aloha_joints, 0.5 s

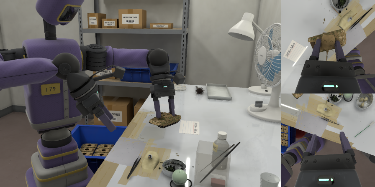R joints 100 25 -84 94 -87 63 0, 424 53 150, 17 52 -83, 94 -34 -2, 60. L joints 84 76 -67 115 81 -80 -153, 395 260 121, 35 -8 -93, -21 -98 1, 37. Torso joints 237. Camera 971 -195 397, -81 51 -28, 53 85 0
[1.473, 1.324, -1.177, 2.012, 1.411, -1.395, -2.671, 0.55, 1.753, 0.433, -1.463, 1.643, -1.519, 1.098, -0.008, 0.88, 0.237]

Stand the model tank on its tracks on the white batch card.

[1.362, 1.671, -1.244, 1.990, 1.412, -1.192, -2.627, 0.48, 1.863, 0.458, -1.556, 1.661, -1.516, 1.241, 0.160, 0.88, 0.238]
